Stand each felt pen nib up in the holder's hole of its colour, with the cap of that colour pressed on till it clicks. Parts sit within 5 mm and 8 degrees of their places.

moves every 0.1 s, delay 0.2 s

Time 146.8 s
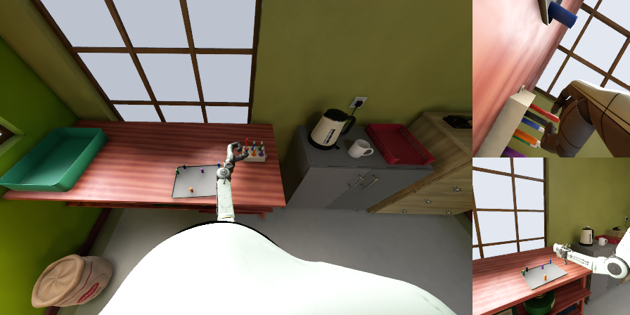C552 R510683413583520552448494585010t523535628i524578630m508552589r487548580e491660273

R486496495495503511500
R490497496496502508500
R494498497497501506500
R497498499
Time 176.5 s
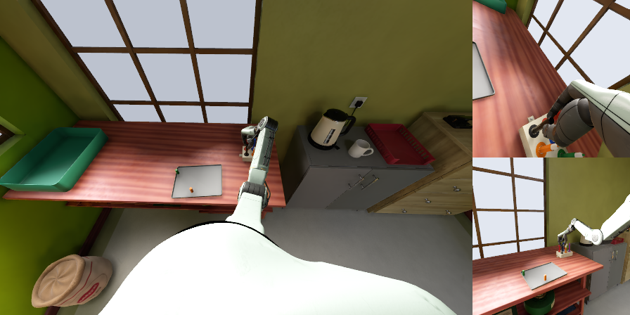C552 R516677416500600499446501584005t519538648i521572650m508554576r487552568e514636313

Rt500495500i499507500m500499504r500497507
Rt500497501m500499509r500497508
Rm500500506r500498507
R499498499m500501505r500499505
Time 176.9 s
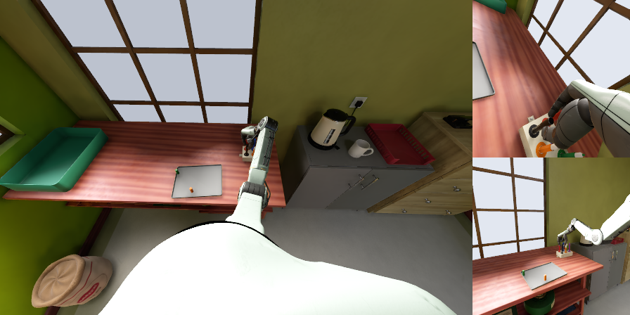C552 R516677416500600498447501584014t519533648i520579650m508553583r487549575e514636313

R495491496m500500503
R488486492m499500503r500500502
R475489482
R463496472500499500500m500500502
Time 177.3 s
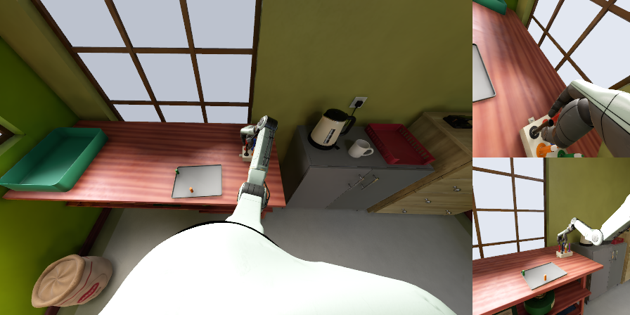C552 R514674414500600499447501585014t519533649i520579650m508553587r487548579e512637311

R458501468500498500500m500500502
R457504468
R458506468499498500500m500500501
R459507468
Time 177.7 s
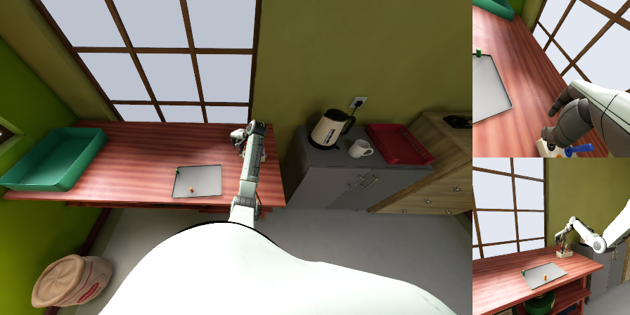C552 R497673402501600500445501584014t519533649i520579650m508553589r487548580e504647300

R459507469500499501500
R458507468500499501500
R458508468500498500500
R459509469
